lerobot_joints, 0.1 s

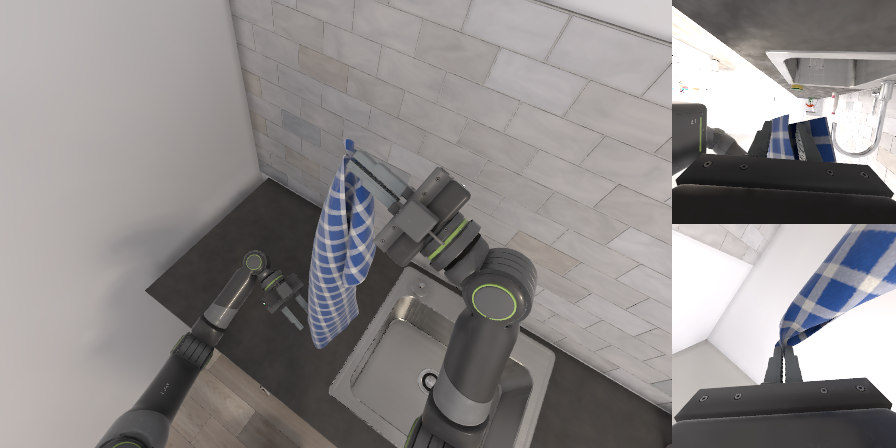R joints 112 12 45 90 -63 -72, 584 101 963, 14 97 17, -64 22 -73, 3. L joints 37 27 75 107 -103 -69, 554 176 335, -19 -95 -24, 98 -19 -1, 34. Torso joints 760. Camera 313 -25 1267, 49 28 -83, 56 -83 6
{"right_j1.pos": 111.5, "right_j2.pos": 11.7, "right_j3.pos": 45.2, "right_j4.pos": 90.3, "right_j5.pos": -62.5, "right_j6.pos": -71.7, "right_grip.pos": 3, "left_j1.pos": 37.3, "left_j2.pos": 27.5, "left_j3.pos": 75.2, "left_j4.pos": 106.8, "left_j5.pos": -103.2, "left_j6.pos": -69.2, "left_grip.pos": 31, "t1.pos": 760.3}

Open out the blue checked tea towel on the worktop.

{"right_j1.pos": 111.5, "right_j2.pos": 11.7, "right_j3.pos": 45.3, "right_j4.pos": 90.3, "right_j5.pos": -62.5, "right_j6.pos": -71.7, "right_grip.pos": 5, "left_j1.pos": 36.3, "left_j2.pos": 24.9, "left_j3.pos": 77.7, "left_j4.pos": 104.8, "left_j5.pos": -102.0, "left_j6.pos": -68.0, "left_grip.pos": 31, "t1.pos": 760.3}
